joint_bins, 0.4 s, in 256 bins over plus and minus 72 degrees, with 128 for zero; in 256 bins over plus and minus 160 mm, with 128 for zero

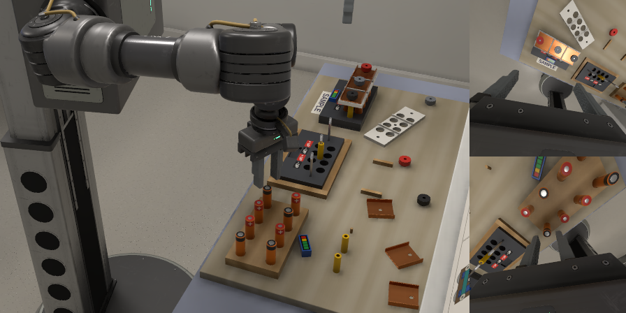R joints 104 25 -113 126 -69 0 51, 417 -174 112, 0 0 -100, -67 -74 0, 33. L joints 125 30 -121 96 -75 28 152, 546 271 277, 0 0 -100, 0 -100 0, 110. Torso joints 745. Base. Camera 526 -1225 949, -13 79 -60, 99 16 -1

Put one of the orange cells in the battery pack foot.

123 127 126 125 129 123 126 31 128 128 128 128 128 128 128 255 128 128 128 128
